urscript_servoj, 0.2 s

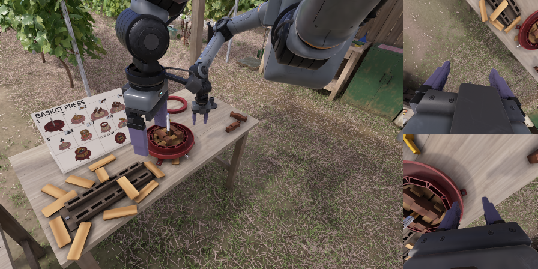R joints 62 36 -111 102 -56 -30 34, 329 -172 926, 0 1 -100, -89 -45 -1, 52. L joints 1 123 -4 131 -65 23 135, 323 425 1305, 0 0 -100, 0 -100 0, 94. Torso joints 657. Base. Camera 156 756 1610, 13 -76 -63, -97 -23 8
servoj([1.0806, 0.6340, -1.9294, 1.7855, -0.9834, -0.5158, 0.6002]) # right
rq_move(113) # right
servoj([0.0226, 2.1516, -0.0751, 2.2892, -1.1315, 0.3985, 2.3499]) # left
rq_move(0) # left
set_torso([0.657])
set_base([0.000, 0.000, 0.0000])

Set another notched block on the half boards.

servoj([1.0078, 0.7874, -1.9211, 1.8915, -0.9273, -0.5892, 0.7614]) # right
servoj([0.0216, 2.1524, -0.0740, 2.2899, -1.1319, 0.3978, 2.3510]) # left
set_base([0.000, 0.000, -0.0001])
